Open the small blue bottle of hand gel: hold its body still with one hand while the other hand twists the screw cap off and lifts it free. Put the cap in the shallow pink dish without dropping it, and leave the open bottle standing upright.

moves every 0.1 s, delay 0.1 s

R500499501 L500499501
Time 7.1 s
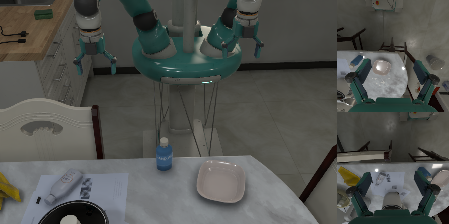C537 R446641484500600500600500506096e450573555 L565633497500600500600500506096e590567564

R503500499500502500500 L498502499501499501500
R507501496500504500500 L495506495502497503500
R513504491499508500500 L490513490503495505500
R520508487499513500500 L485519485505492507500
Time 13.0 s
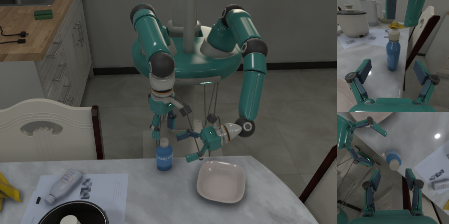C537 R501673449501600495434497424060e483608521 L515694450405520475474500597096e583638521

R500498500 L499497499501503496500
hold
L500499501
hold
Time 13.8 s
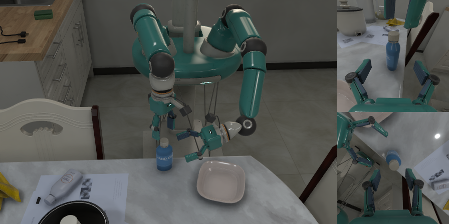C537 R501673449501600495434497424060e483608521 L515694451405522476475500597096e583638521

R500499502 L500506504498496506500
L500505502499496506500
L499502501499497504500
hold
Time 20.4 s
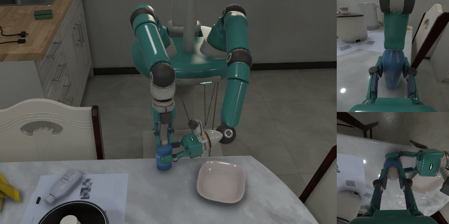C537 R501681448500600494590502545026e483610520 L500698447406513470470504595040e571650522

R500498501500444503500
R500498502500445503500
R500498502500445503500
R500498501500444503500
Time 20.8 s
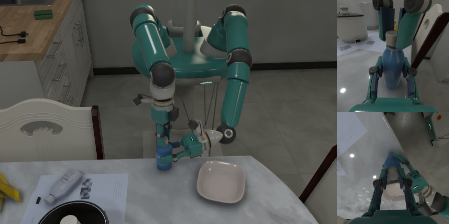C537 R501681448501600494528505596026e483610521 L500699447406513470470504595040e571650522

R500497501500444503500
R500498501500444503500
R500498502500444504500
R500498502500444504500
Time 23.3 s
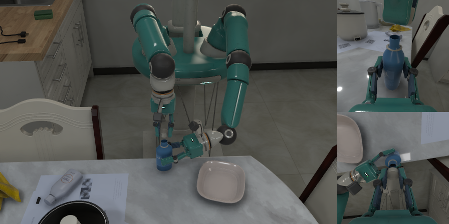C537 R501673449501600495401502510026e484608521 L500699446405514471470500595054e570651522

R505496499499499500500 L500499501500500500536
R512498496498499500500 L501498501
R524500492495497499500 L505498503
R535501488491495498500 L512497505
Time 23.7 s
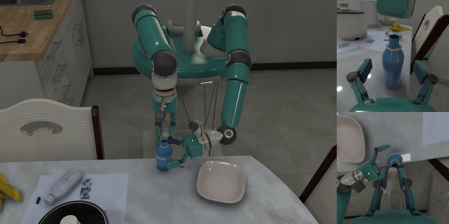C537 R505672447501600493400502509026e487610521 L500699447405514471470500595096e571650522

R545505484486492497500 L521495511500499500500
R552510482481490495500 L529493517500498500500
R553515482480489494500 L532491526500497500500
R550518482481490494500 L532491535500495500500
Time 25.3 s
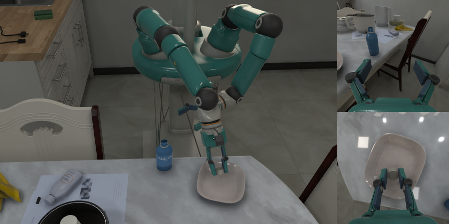C537 R546700432519587454402511481026e504626520 L521693486417514447446500584096e594617525

R500504501
R500508500
R499510500
R500511501
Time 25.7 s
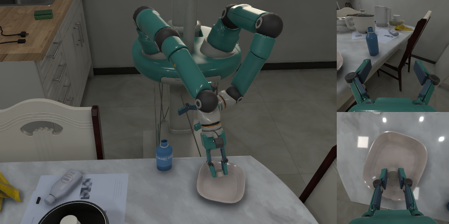C537 R546703432519587454402511481026e504629520 L521693486416514447446500584096e594617525

R500509501
R500506500
R500504500
R500502501500500500514
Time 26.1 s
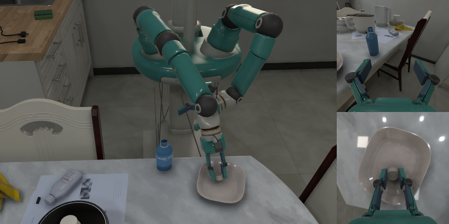C537 R546707432519587454402511481026e505632520 L521693486416514447446500584096e594617525

hold
hold
hold
hold
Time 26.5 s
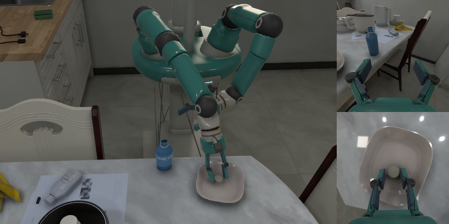C537 R546707432519587454402511481040e504632519 L521693486416514447446500584096e594617525

hold
R499497501
R499494503
R498489506
R497483510
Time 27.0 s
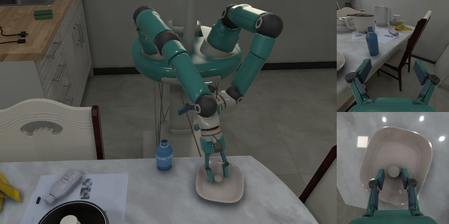C537 R545706433519587454402511481040e503628520 L521693486416514447446500584096e594617525

R495475513500500500540
R494469516500500500540
R493466517500500500540
R493468517500500500540
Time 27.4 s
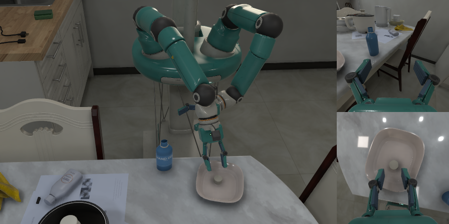C537 R543695438519586453402511481048e499612522 L521693486416514447446500584096e594617525

R494474514500500501540
R497482510501500501529
R499490506
R499495503
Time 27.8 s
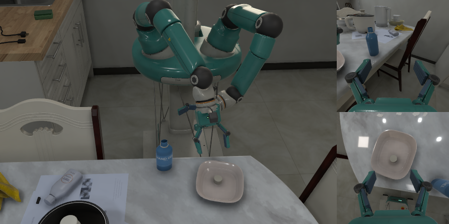C537 R541686443518587454402510481080e496603525 L521693486416514447446500584096e594617525

hold
hold
hold
hold
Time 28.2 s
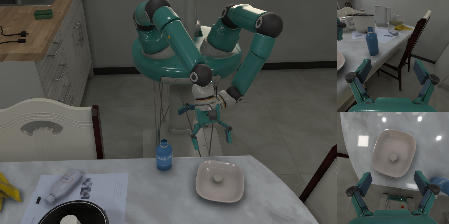C537 R541685444518587454402510481096e496603525 L521693486416514447446500584096e594617525

hold
hold
hold
hold
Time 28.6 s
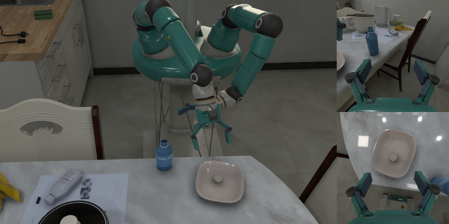C537 R541685444518587454402510481096e496603525 L521693486416514447446500584096e594617525

hold
hold
hold
hold
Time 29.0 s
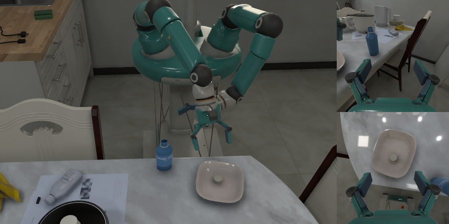C537 R541685444518587454402510481096e496603525 L521693486416514447446500584096e594617525

done
